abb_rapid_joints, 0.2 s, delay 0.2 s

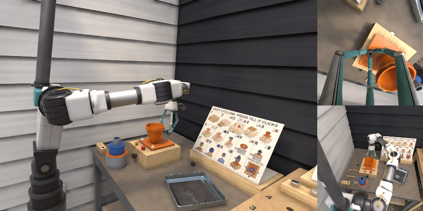R joints 107 18 -104 56 -74 90 36, 681 -53 154, -8 0 -100, -100 0 8, 22, tips 0 -17 198, 16 9 199, -14 8 199. Torso joints 241. Base. Camera -25 -963 579, 55 81 -22, 83 -56 4
MoveAbsJ [107.2,17.7,-103.6,55.6,-74.3,90.0,36.0], vmax, fine, tool0;
g_MoveTo 21.8;
Set_thumb [0.0,-17.1,198.4];
Set_index [15.7,9.1,198.9];
Set_middle [-14.4,8.3,199.1];
Set_torso [241.4];
Set_base [0.0,0.0,0.0];

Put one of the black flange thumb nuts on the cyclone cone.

MoveAbsJ [106.2,17.5,-103.5,58.0,-74.6,88.5,38.9], vmax, fine, tool0;
g_MoveTo 7.0;
Set_thumb [0.0,-7.9,195.6];
Set_index [3.6,1.6,194.6];
Set_middle [-2.2,0.6,195.0];
